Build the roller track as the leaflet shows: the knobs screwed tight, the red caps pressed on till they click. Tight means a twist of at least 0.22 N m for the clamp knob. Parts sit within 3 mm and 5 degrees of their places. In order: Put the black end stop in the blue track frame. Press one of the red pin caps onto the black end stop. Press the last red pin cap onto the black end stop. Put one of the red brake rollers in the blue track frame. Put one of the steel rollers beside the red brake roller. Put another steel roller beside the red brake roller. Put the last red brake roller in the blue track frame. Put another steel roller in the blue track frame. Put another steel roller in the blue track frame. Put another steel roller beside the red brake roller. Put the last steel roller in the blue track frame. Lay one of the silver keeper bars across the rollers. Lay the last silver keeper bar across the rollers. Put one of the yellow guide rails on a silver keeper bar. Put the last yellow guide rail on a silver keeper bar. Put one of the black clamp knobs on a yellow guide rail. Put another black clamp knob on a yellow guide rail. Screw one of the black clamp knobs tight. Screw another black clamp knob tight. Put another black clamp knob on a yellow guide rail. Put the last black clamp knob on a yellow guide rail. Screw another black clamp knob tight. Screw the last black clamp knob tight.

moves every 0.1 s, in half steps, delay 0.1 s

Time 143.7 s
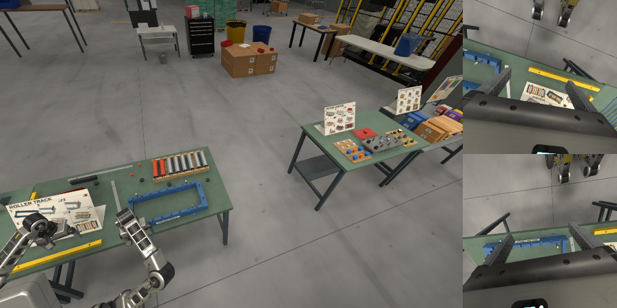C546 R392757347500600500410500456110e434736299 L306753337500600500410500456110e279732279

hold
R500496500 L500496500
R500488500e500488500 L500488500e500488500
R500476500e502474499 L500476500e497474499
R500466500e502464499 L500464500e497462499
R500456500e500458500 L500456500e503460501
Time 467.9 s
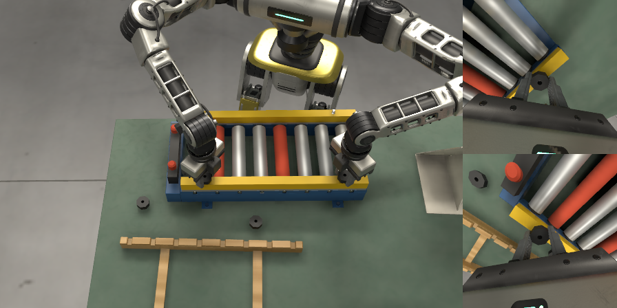C557 R479778410500600500566500575032e445698468 L569778411500600500546500411032e636705432

hold
R500498500500500500514 L500498500499500501514
R500498500500500500512 L500498500499500501512
hold
hold
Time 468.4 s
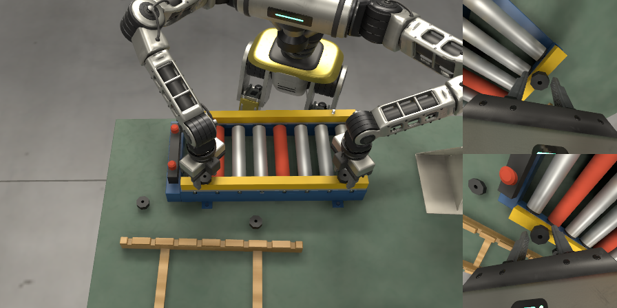C557 R479778410500600499567500574044e445697468 L569778411500600499544500410044e636705432

R500500500500492500500 L500500500500492500500
R500500500500452500500 L500500500500452500500
R499502501501410501500e497506500 L500500500501410501500
R500502500501394501500 L500500500501392501500
R500500500500390500500 L500500500500390500500
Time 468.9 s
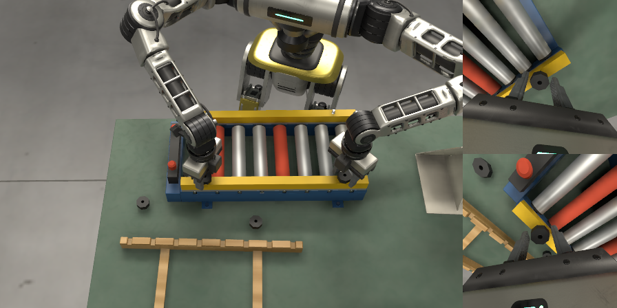C557 R478778410500600500527500596044e444699468 L569778411499600500580500440044e636706432

R500500500500388500500 L500500500500390500500e496498498
R500500500500390500500 L500500500501390501500
R500500500500390500500 L500500500501388501500e501494501
R500500500500390500500 L500500500501388501500
R500500500500388500500 L500500500500390500500
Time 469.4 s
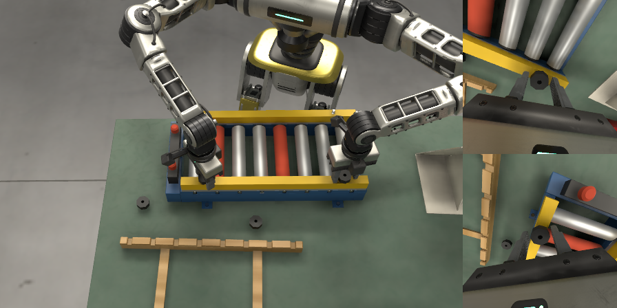C557 R479778410500600500437500578044e442702469 L569778411499600500595501531044e636705432

R500500500500388500500 L500502500500390500500e500498500
R500500500500390500500 L500500500500390500500
R500500500500390500500e497502503 L500500500501388501500
R500500500500390500500 L500500500500388503500
R500500500500390500500 L500500500500390500500e500494500
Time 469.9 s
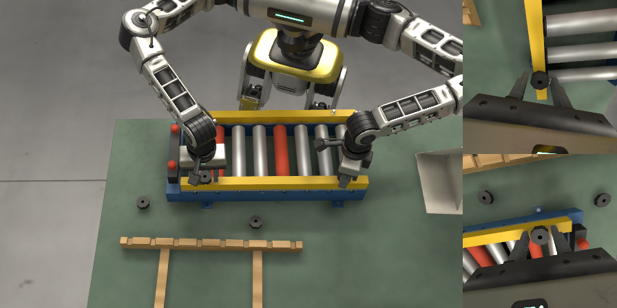C557 R479778410500600500404500472044e441705469 L569778411499600500508500600044e636705432

R500502500500390500500 L500500500500390500500
R500500500500388500500 L499500499500388500500
R500500500500388500500 L500500500501388501500e501494501
R500500500500390500500 L500500500501390501500
R500500500500390500500 L500500500500390500500
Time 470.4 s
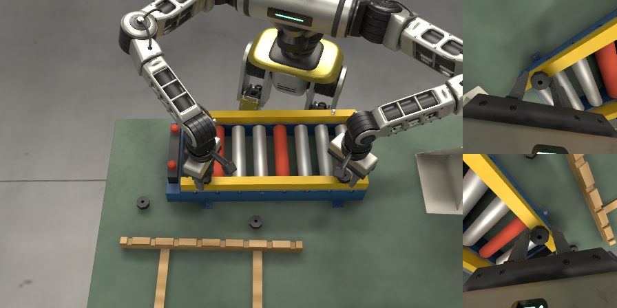C557 R479778410500600500478500403044e440708469 L569778411499600499417500556044e636704432

R500500500500388500500 L500500500500390500500
R500500500501390501500 L500500500501390501500e501494501
R500500500501390501500 L500500500501388501500
R500500500500388500500e500500500 L500500500500388500500
R500500500500390500500 L500500500500390500500
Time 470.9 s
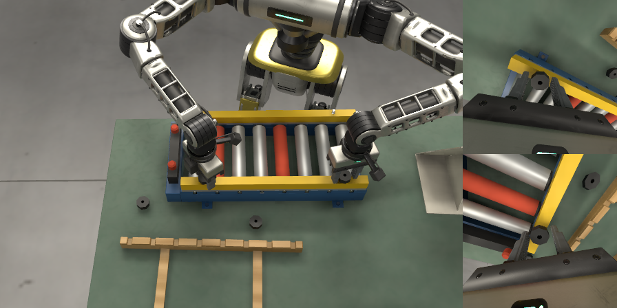C557 R479778410500600500574500433044e440710469 L569778411499600499411499454044e635703432

R500500500500390500500 L500500500501390501500
R500500500500396500460 L500500500501396501460e500496500
R500500500500436500460 L500500500500436500460
R500500500500478500467 L500500500500478500461
hold
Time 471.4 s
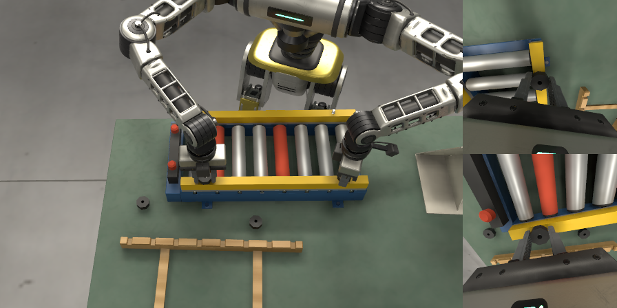C557 R479778410500600500600500508033e439711469 L569778411499600499472499404032e635703432

R500500500500508500500 L500500500500508500500
R500500500500548500500 L500500500500548500500
R500500500500590500500 L500500500499590499500
R500500500500608500500 L500500500499608499500e500498500
R500500500500610500500 L500500500499610499500
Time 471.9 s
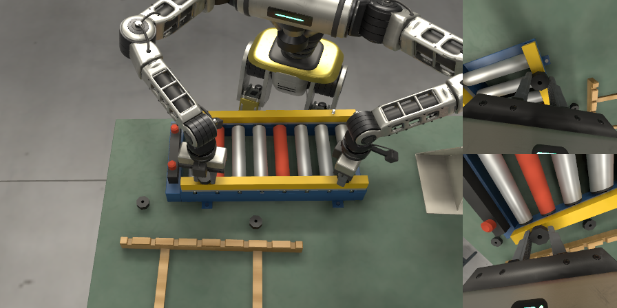C557 R479778410500600500593500463033e440711469 L569778411499600500433499426032e636704432

R500500500500610500500e501488501 L500500500499612499500
R500500500500612500500 L501500501499612499500
R500500500500612500500 L501498501496610498500
R500500500497610500500 L501498501496610498500e501498501
R500500500499610501500 L501498501497612500500
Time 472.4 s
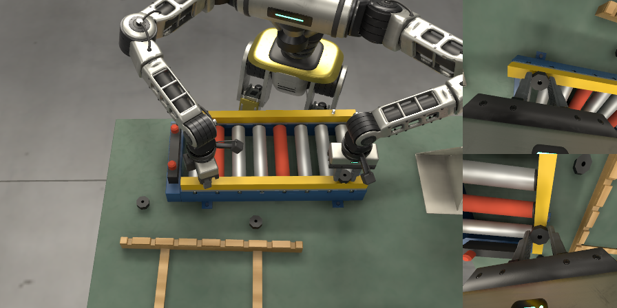C557 R478778410500600500523500403033e440709469 L568778411499600500401499512032e636705432

R501500499499610501500 L501498501499612499500
R501498499497610500500 L501498501497610500500e501500501
R501498499497612500500e503486500 L501498501497610500500
R501498499499612501500 L503498500497612500500
R501498499499610501500 L503498500497612500500e501498501
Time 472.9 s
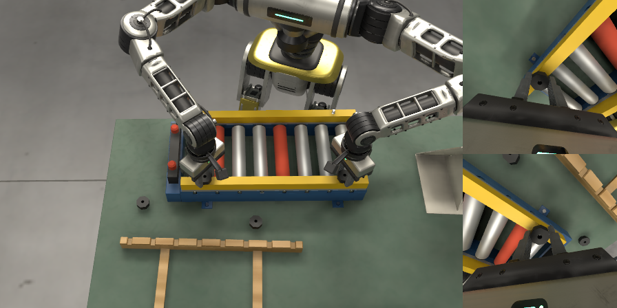C557 R479778410500600500420500440033e441706469 L568778411499600501473499596032e635705432

R501498499499610501500 L503498500497610500500
R500498497499610501500 L503498500497610500500
R500498497499610501500 L503498500496612501500
R499498499499612501500e507484499 L501498499496612501500e503498503
R499498499499612501500 L501498499496610501500
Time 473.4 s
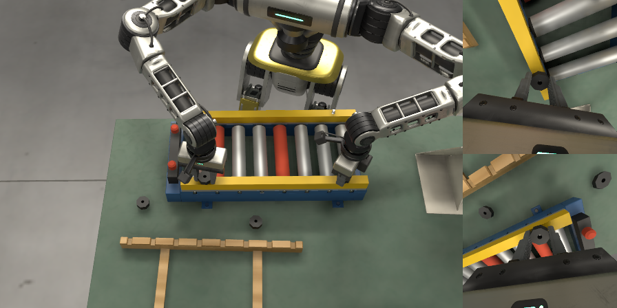C557 R479778410500600500409500541033e442703469 L568778411500600501571500570032e635705431

R499498499499610501500 L501498499496610501500
R499498499499610501500 L501498499496612501500
R499498499500612500500 L501498499497612500500e506498503
R499498499500612500500 L501498499499610501500
R499498499500610500500 L501498499499610501500
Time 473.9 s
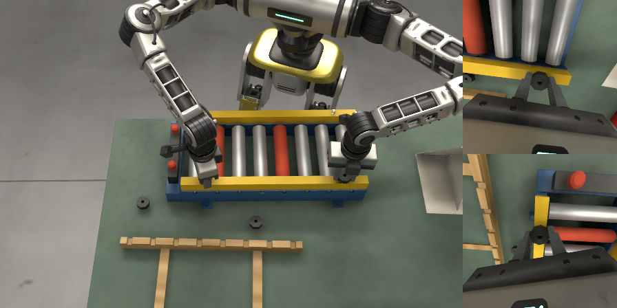C557 R479778410500600500491500600033e443700468 L569778411500600500596500472032e636705431

R499498499500610500500 L501498499499610501500e503498503
R499498499500604500500e511482497 L500498500499604501500
R500498500500564500500 L500498500499564501500
R500498500500522500500 L500498500499522501500
hold
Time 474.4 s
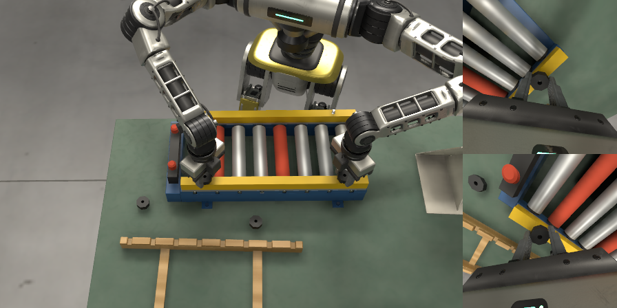C557 R479778410500600500566500575033e445697468 L569778411500600500546500411032e636705431

hold
R500498500500500500514 L500498500499500501514
R500498500500500500511 L500498500499500501512
hold
hold
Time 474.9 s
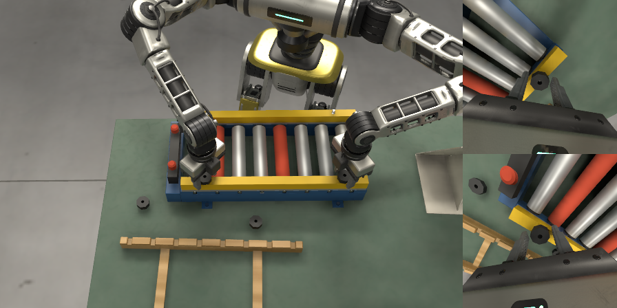C557 R479778410500600500567500574044e445697468 L569778411500600500545500411044e636705432

R500500500500492500500 L499500499500490500500
R500500500500458500500 L500500500500450500500
R499500501500424500500 L500500500501410501500
R499500501500408500500 L500500500500392503500e503494503
R500500500501404501500 L500500500500388500500
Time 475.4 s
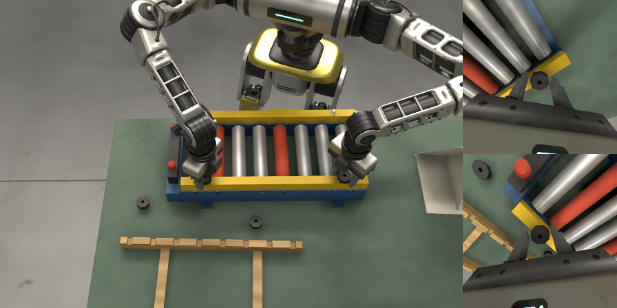C557 R479778410500600499533501595044e444699469 L569778411499600500581500441044e636705432

R500502500501404501500 L500500500500388500500
R500502500500404500500 L500500500501386501500
R500500500500404500500 L500500500501386501500e500500500
R500500500500404500500 L500500500501388501500
R500500500500404500500 L500500500500388500500e500496500
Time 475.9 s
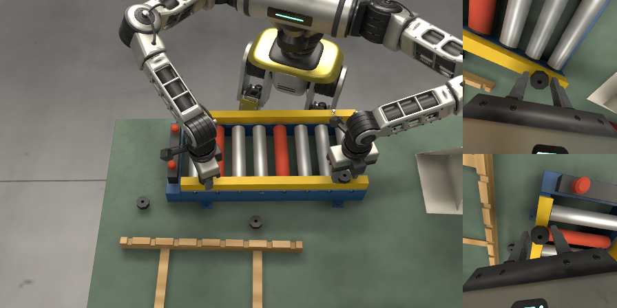C557 R479778410500600500444500583044e442703469 L569778411499600499590501544044e636705432

R500500500500406500500 L500500500500386500500
R500500500500406500500 L500500500501386501500
R500500500500404500500 L500500500501388501500e501496501
R500500500500404500500e500500500 L500500500500388500500
R500500500500404500500 L500500500500386500500
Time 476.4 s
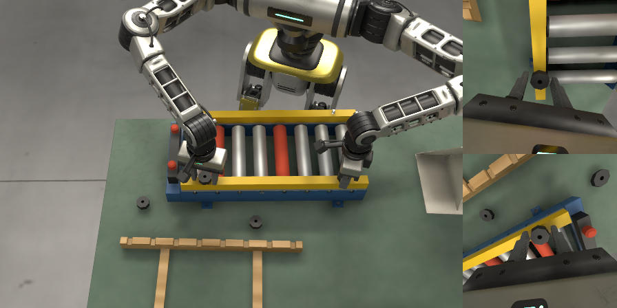C557 R479778410500600500400500506044e441705469 L569778411500600500503500600044e636704432

R501498499500404500500 L500500500500386503500
R500500500501404501500 L500500500501388501500e501494501
R500500500500404500500 L500500500500388500500
R500500500500404500500 L499498499500388500500
R499500501500406500500 L500500500501388501500
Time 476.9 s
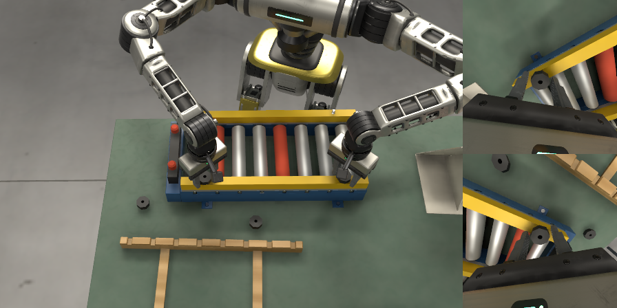C557 R479778410500600500428500430044e441706469 L569778411499600499419500559044e636704432

R501500501500406500500 L500500500501386501500e501494501
R500502500500404500500 L500500500500386500500
R500500500500410500460 L500500500500396500460
R500500500501444501460 L500500500500436500460
R500500500501482501461 L501500501500478500466
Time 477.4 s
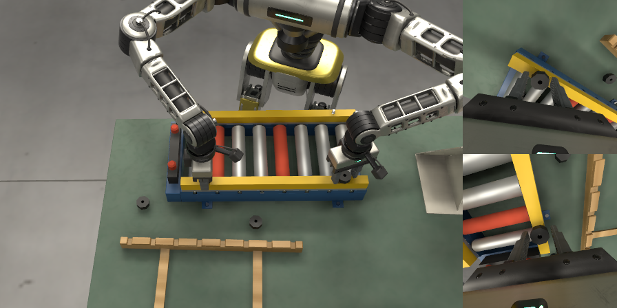C557 R479778410500600499510499400039e440709469 L569778411499600499409499458033e636704432

R500500500500498500500
R500500500500508500500 L500500500500508500500
R500500500500546500500 L500500500500546500500
R500500500500586500500e504490499 L500500500501588499500e499496499
R501500499500604500500 L501500501501606499500
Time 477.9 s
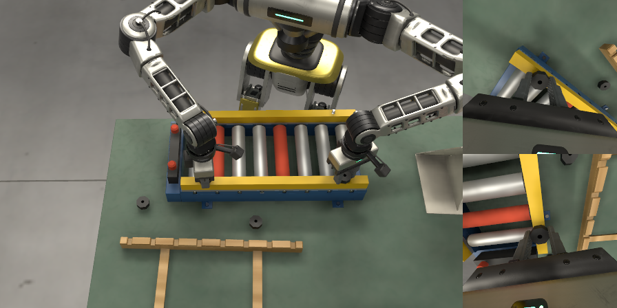C557 R479778410500600499494499400032e440708469 L569778411499600499404499472033e636704432

R501500499500606500500 L501500501499610499500
R501500499500606500500 L501500501499610499500
R500500500500606500500 L501500501499610499500e500498500
R500500500499608499500 L501500501497610497500
R501500499499608499500e504488499 L501500501497610497500
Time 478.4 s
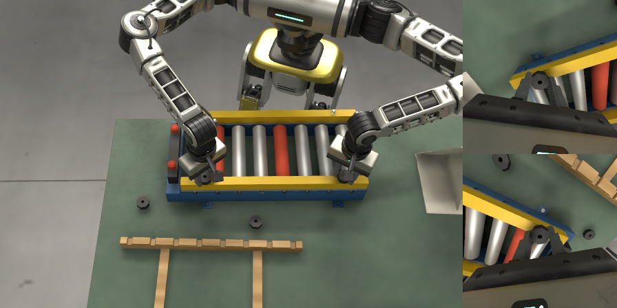C557 R479778410500600500412500453032e441706469 L568778411499600500428499569033e636704432

R501500499499606499500 L503500500497610497500
R501500499497606500500 L503500500497610497500e500498500
R499500499497608500500 L503500500496610498500
R499500499497608500500 L503500500497610500500
R499500499499606501500 L501500499497610500500e501498501
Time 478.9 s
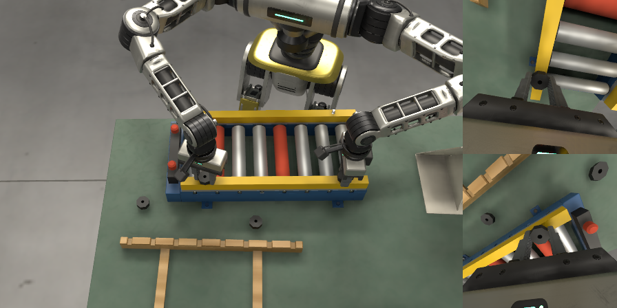C557 R479778410500600500409500542032e442704469 L568778411499600500514500599033e636705432

R499500499499606501500 L501500499497610500500
R499500499499608501500e507482499 L501500499497610500500
R499500499499604501500 L501500499497604500500
R499500499499582501500 L501500499497584500500
R499500499499558501500 L501500499497560500500
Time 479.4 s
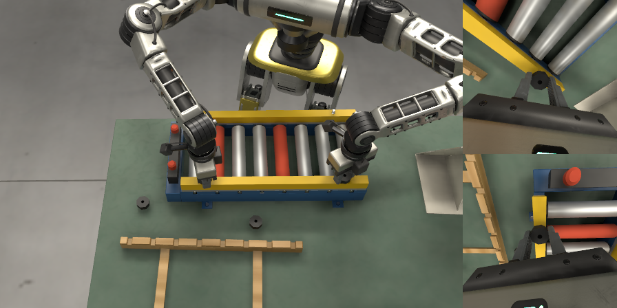C557 R479778410500600500487500599032e443701468 L568778411500600500592500538033e635705431

R500500500499534501500 L501498499499532501500
L501498499499512501500
hold
hold
hold
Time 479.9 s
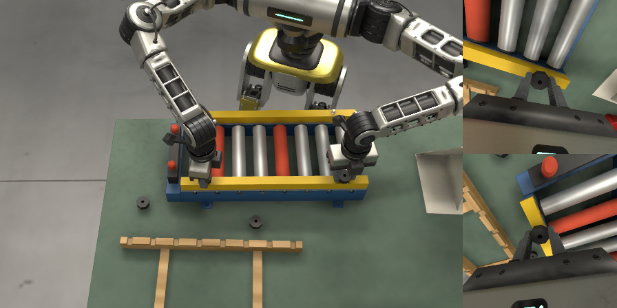C557 R479778410500600500514500599032e443700468 L568778411500600500599500512033e636706431

L501498499499514501500
L501498499499524501500
L501498499499528501500
L501498499499528501500
hold
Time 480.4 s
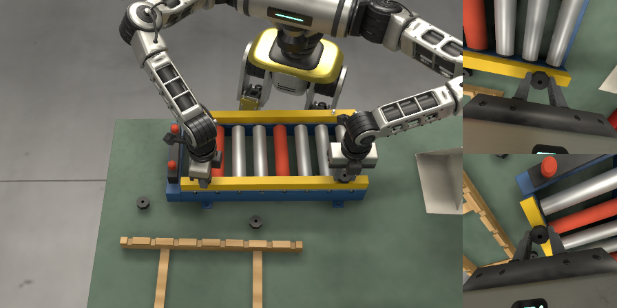C557 R479778410500600500514500599032e443700468 L569778411500600500600500496033e636706432

L501498499499510501500
hold
hold
R500500500500502500515 L501498499499504501514
R500498500500502500513 L501498499500504500512e497494500
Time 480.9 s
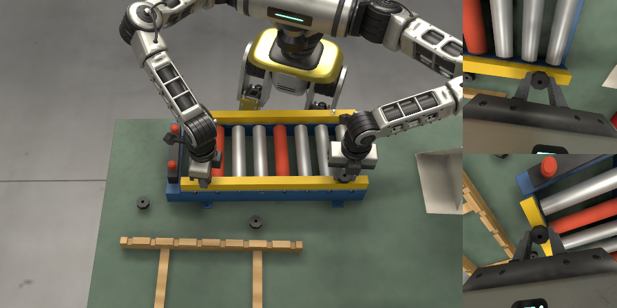C557 R479778410500600500514500599032e443700468 L569778411499600500600501493033e636706432

Le497492500
R500500500
hold
hold
hold
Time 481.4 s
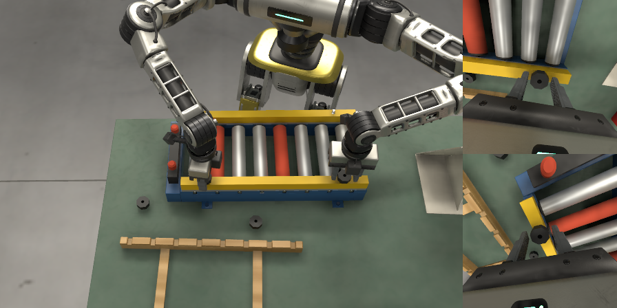C557 R479778410500600500515500599046e443700468 L569778411499600500600501492045e636705432

hold
hold
hold
L500502500
R500502500
L500502500
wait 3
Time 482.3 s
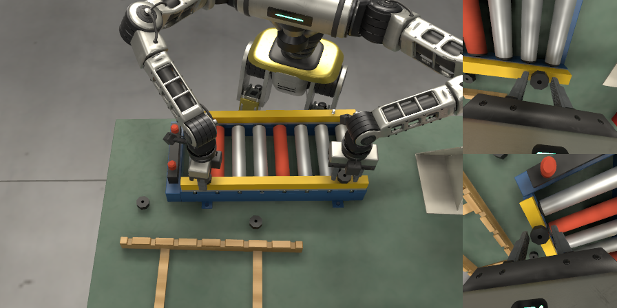C557 R479778410500600500515500599045e443700468 L569778411499600500600501492045e636705432

R500482500 L499482501
R499464501500498500500 L496464498500498500511
R497454511500492500500 L483458494500492500500
R495454527500484500500 L466462488500486500500
R489462546500470500500 L445480480500478500500
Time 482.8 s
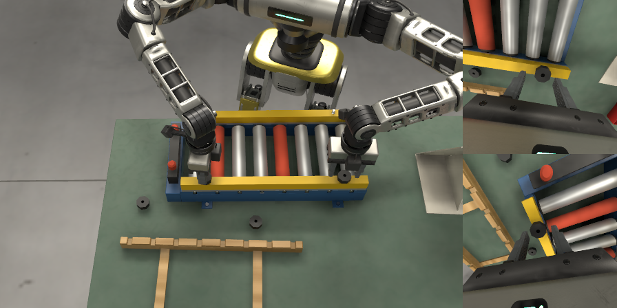C557 R478769413500600499509501600045e441695472 L565770409499600500600501497056e633702430

R483472563500458500500 L427500472500470500500
R479480577501450499500 L415514468500464500500
R478486587503446500500 L408518466500460500500e405490461
R478488587501446501500 L405522466500460500500
R479488580500448500500e460492565 L406522465499460501500
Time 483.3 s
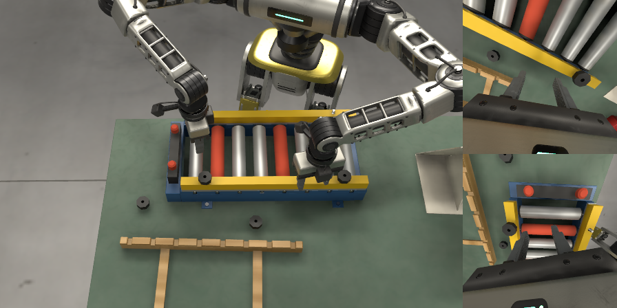C557 R472764434500600499462500593045e428691488 L541773401500600500595500531056e609700419

R483490566501458499500 L406522465499460501500
R489494552503468500500 L409522465500460500500
R494498528503482500500 L413524466500462500500
L423524471499466501500
L443524477499474501500
